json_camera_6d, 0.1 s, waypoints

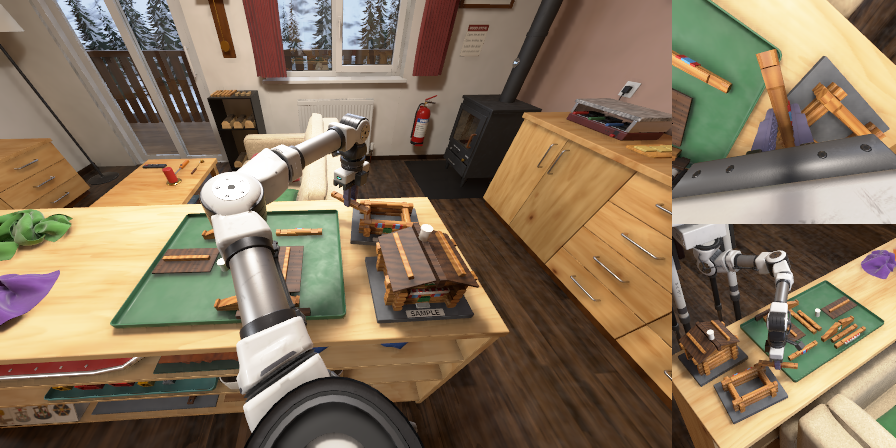R 46 -75 722, 0 75 66, 67 -49 56, 20. Base. Camera 529, 0 -74 -67
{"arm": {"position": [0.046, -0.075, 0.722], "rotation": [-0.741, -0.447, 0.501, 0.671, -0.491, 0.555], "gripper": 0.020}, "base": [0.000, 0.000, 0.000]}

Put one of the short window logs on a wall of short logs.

{"arm": {"position": [0.097, -0.077, 0.714], "rotation": [-0.527, -0.566, 0.634, 0.850, -0.348, 0.396], "gripper": 0.011}, "base": [0.000, 0.000, 0.000]}
